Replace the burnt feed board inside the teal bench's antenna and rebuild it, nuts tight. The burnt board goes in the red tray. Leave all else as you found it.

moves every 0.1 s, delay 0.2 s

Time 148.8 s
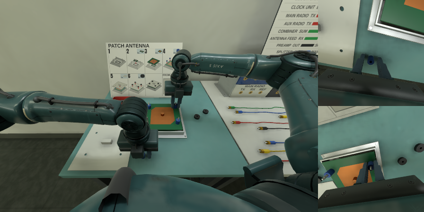C542 R519588345500600500600500501017e589532317 L483598291499600501600501501036e410538287 E484542

hold
hold
R500500500500500500527 L500500500500500500476
hold
hold
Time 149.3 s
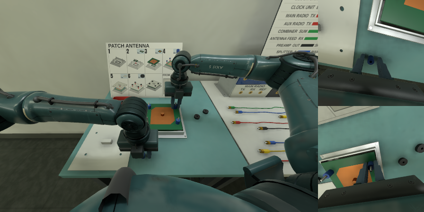C542 R519588345500600501600500501017e589532317 L483598291499600501600501501036e410538287 E484542

hold
hold
hold
hold
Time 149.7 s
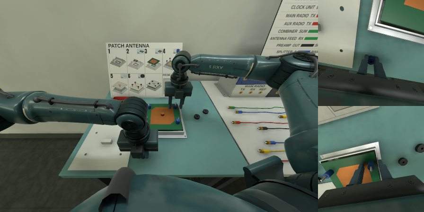C542 R519588345500600501600500501044e589532317 L483598291499600501600501501017e410538287 E484542

hold
R500494500
R500484500
R504475499500497500500 L500496500
R510469497500491500500 L500489500
R522474492500483500500 L500478501
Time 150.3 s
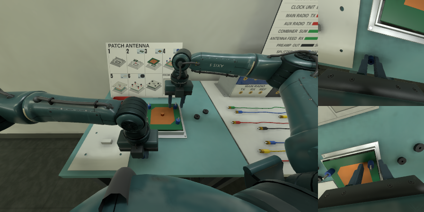C542 R519586345500600501600500501044e589531317 L483598291499600501600501501017e410538287 E484542

R537486487500476500500e531498479 L500469502
R547498484499472500500e539504472 L500461505
R550501483499471500500e541508467 L501456511
R541507486500474499500 L502457521
